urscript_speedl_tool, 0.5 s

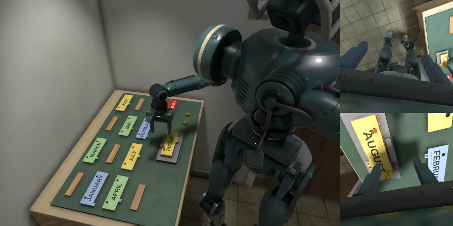R -52 769 808, 1 100 -1, -98 1 22, 66. L 167 424 312, 0 100 0, -71 0 70, 110. Base. Camera 862, -1 64 77, 100 2 0

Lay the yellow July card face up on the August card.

speedl(in_tool([0.100, 0.169, 0.059, 0.00, 0.00, 0.00]), a=5) # right
rq_move(101) # right
speedl(in_tool([0.000, 0.000, 0.000, 0.00, 0.00, 0.00]), a=5) # left
rq_move(0) # left
set_base([0.000, 0.000, 0.000])
